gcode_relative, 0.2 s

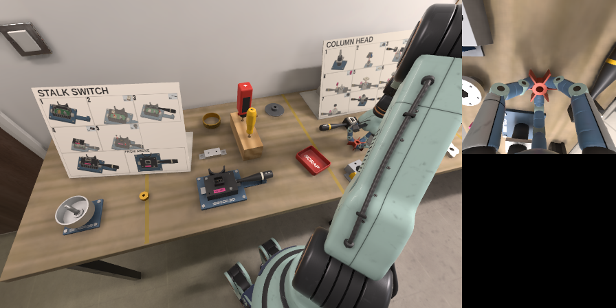R 178 -507 871, 0 0 -100, 78 -63 0, 22, tips 0 -18 147, 17 10 147, -17 10 147. Base. Head -33 54. Camera 36 170 1466, 49 -32 -81, -55 -84 0

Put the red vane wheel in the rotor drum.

G91 G1 X0.0 Y0.0 Z0.0 A0.0 B0.0 C0.0 S4.4
M100 (thumb) 0.0 21.5 -10.5
M100 (index) -25.4 -14.3 -16.4
M100 (middle) 20.6 -12.4 -16.3
